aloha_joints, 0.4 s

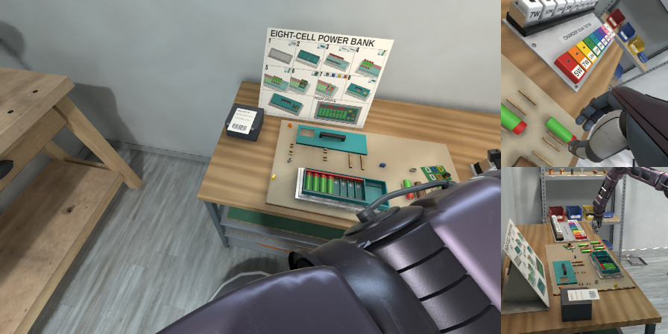R joints 10 112 -98 85 103 -23 108, 7 -658 94, 5 16 -99, -65 -75 -15, 20, tips 12 23 105, 20 56 106, 5 55 105, -8 34 56, -18 33 50. Torso joints 705. Base. Camera 111 -36 613, 49 -25 -84, -46 -89 0
[0.172, 1.962, -1.706, 1.485, 1.789, -0.396, 1.885, 0.25, 0.012, 0.023, 0.105, 0.020, 0.056, 0.106, 0.005, 0.055, 0.105, -0.008, 0.034, 0.056, -0.018, 0.033, 0.050, 0.705, 0.000, 0.000, 0.000]

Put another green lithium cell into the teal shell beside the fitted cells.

[0.565, 1.969, -1.922, 1.487, 1.455, -0.552, 2.064, 0.25, 0.012, 0.023, 0.105, 0.020, 0.056, 0.106, 0.005, 0.056, 0.106, -0.008, 0.034, 0.056, -0.017, 0.033, 0.049, 0.704, 0.000, 0.000, 0.000]
